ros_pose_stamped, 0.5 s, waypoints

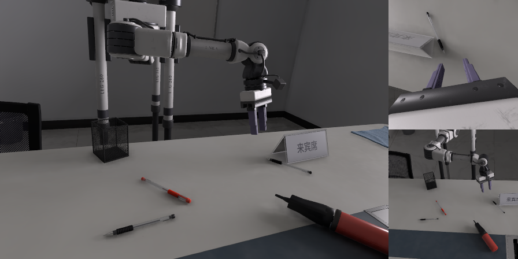R 706 285 109, 23 12 -97, 47 -88 0, 46. Camera 1308 -176 372, -86 35 -36, 35 93 8
pose: {position: {x: 0.7060, y: 0.2846, z: 0.1087}, orientation: {x: -0.962, y: -0.241, z: -0.126, w: 0.032}}
gripper: {position: 0.0455}

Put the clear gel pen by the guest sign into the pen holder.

pose: {position: {x: 0.7319, y: 0.3265, z: 0.0385}, orientation: {x: -0.934, y: -0.312, z: -0.165, w: 0.056}}
